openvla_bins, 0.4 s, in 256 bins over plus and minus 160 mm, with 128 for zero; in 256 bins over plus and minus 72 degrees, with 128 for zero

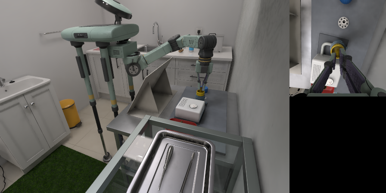R 329 -58 890, 6 87 48, 96 9 -28, 9. Base. Camera 544, -6 -88 -48

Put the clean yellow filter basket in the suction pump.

129 135 132 128 128 128 0 128 128 128
